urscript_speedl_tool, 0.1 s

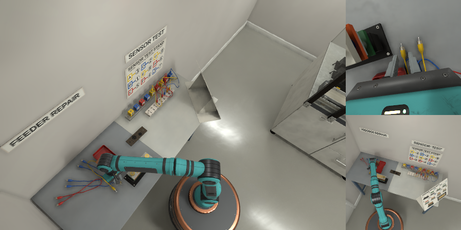R -151 1305 285, 21 96 -18, -66 0 -75, 27. Camera 1339, 13 85 51, 99 -15 0

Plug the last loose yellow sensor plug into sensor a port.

speedl(in_tool([0.001, 0.003, 0.042, 0.00, 0.00, 0.00]), a=5)
rq_move(193)
